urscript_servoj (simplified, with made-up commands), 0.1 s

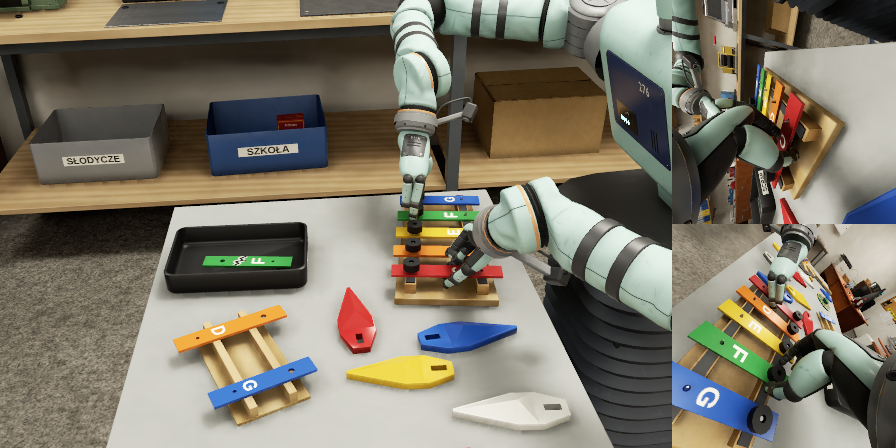R joints 100 50 -77 113 94 -59 36, 481 23 847, 0 -2 -100, 35 94 -2, 18, tips 13 18 104, 13 60 105, 5 37 62. L joints 42 79 -29 132 98 -53 -40, 464 176 824, 53 -9 -85, 16 99 0, 1, tips 14 -30 103, 13 -48 104, 6 -38 53. Torso joints 129. Camera 669 954 1395, -6 -85 -52, -100 9 -4
right: servoj([1.7402, 0.8694, -1.3428, 1.9729, 1.6373, -1.0222, 0.6250])
right: rq_move(198)
right: set_thumb([0.013, 0.018, 0.104])
right: set_index([0.013, 0.060, 0.105])
right: set_middle([0.005, 0.037, 0.062])
left: servoj([0.7361, 1.3731, -0.5117, 2.3037, 1.7180, -0.9225, -0.6918])
left: rq_move(253)
left: set_thumb([0.014, -0.030, 0.103])
left: set_index([0.013, -0.048, 0.104])
left: set_middle([0.006, -0.038, 0.053])
set_torso([0.129])

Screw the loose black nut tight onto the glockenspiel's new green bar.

right: servoj([1.6693, 0.8105, -1.2428, 1.7791, 2.1075, -1.1295, -0.1514])
right: rq_move(197)
right: set_thumb([0.012, 0.018, 0.104])
left: servoj([0.7384, 1.3756, -0.5111, 2.3056, 1.7221, -0.9244, -0.6902])
left: rq_move(255)
left: set_thumb([0.013, -0.038, 0.101])
left: set_index([0.015, -0.040, 0.102])
left: set_middle([0.006, -0.038, 0.052])
